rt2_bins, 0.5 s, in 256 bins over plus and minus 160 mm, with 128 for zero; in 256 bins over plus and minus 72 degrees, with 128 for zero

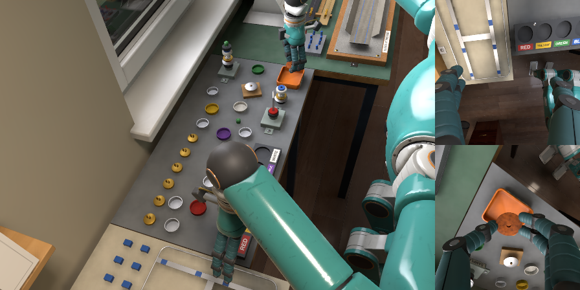R 495 -180 71, 0 0 -100, -72 70 0, 29, tips 0 -22 145, 12 24 147, -12 24 146. L 331 460 175, 0 0 -100, 0 -100 0, 126, tips 0 75 145, 12 -74 147, -12 -74 147. Base. Camera 154 717 834, 39 -51 -77, -86 -50 -11

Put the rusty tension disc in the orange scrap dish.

0 128 127 121 128 128 127 226 128 126 129 128 129 129 128 129 128 128 128 128 128 128 128 0 128 128 128 128 128 128 128 128 128 128 128 128
